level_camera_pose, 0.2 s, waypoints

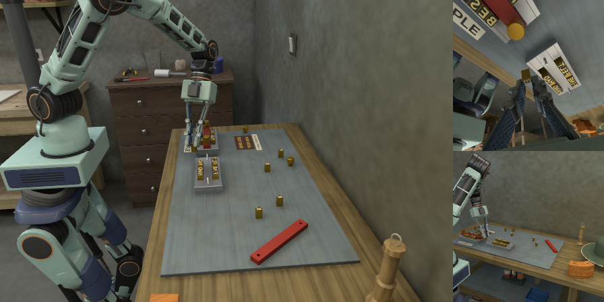R -118 420 945, -16 89 -42, 94 1 -34, 15. Base. Camera 517, -1 44 90, 100 3 0
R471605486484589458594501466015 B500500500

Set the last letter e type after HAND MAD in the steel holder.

R471605485468589468571500430009
